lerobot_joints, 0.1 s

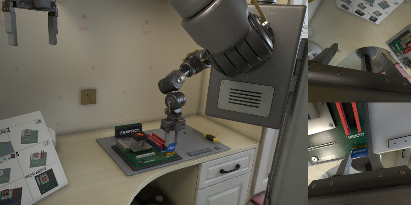R joints 67 41 -106 118 -70 -30 17, 358 -263 848, 0 0 -100, -55 -84 0, 45. L joints 138 25 -133 84 -78 44 137, 555 310 1306, 0 0 -100, 0 -100 0, 110. Torso joints 851. Base. Camera 9 787 1351, 38 -88 -27, -91 -41 7
{"right_j1.pos": 66.9, "right_j2.pos": 41.0, "right_j3.pos": -105.7, "right_j4.pos": 117.9, "right_j5.pos": -70.0, "right_j6.pos": -29.6, "right_j7.pos": 17.4, "right_grip.pos": 40, "left_j1.pos": 138.2, "left_j2.pos": 25.2, "left_j3.pos": -133.0, "left_j4.pos": 84.2, "left_j5.pos": -77.7, "left_j6.pos": 44.0, "left_j7.pos": 137.1, "left_grip.pos": 100, "t1.pos": 850.9, "forward.pos": 0.0, "left.pos": 0.0, "turn_left.pos": 0.0}

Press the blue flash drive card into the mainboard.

{"right_j1.pos": 65.5, "right_j2.pos": 40.9, "right_j3.pos": -105.8, "right_j4.pos": 116.0, "right_j5.pos": -68.5, "right_j6.pos": -30.3, "right_j7.pos": 15.4, "right_grip.pos": 32, "left_j1.pos": 138.1, "left_j2.pos": 24.9, "left_j3.pos": -133.1, "left_j4.pos": 83.8, "left_j5.pos": -77.8, "left_j6.pos": 44.1, "left_j7.pos": 136.9, "left_grip.pos": 100, "t1.pos": 850.6, "forward.pos": 0.0, "left.pos": 0.0, "turn_left.pos": 0.0}
